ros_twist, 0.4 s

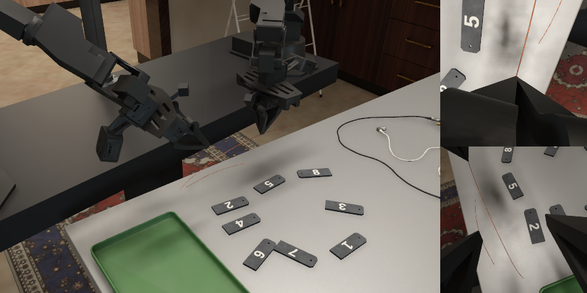R 345 -127 148, 25 64 -73, 95 -31 6, 54. L 344 56 92, 1 0 -100, -99 15 -1, 0. Camera 824 -529 535, -61 58 -54, 69 72 0

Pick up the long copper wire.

right_twist: {linear: {x: 0.000, y: -0.001, z: 0.000}, angular: {x: 0.00, y: 0.00, z: 0.00}}
right_gripper: {position: 0.054}
left_twist: {linear: {x: 0.014, y: 0.021, z: 0.010}, angular: {x: 0.01, y: 0.01, z: -0.48}}
left_gripper: {position: 0.000}
